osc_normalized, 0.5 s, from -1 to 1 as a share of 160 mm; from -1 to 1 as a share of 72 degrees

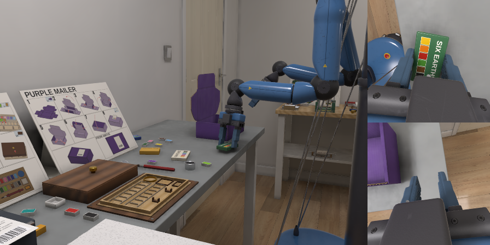R 409 -206 129, 58 -1 -82, 0 -100 1, 33. L 395 273 29, 7 25 -97, 96 -27 0, 49. Base. Camera 20 1516 361, 41 -89 -19, -91 -41 0

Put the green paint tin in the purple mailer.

[0.000, 0.000, 0.000, 0.000, 0.000, 0.000, 0.30, -0.014, -0.047, 0.475, 0.001, -0.024, -0.007, 0.06, 0.000, 0.000, 0.000]
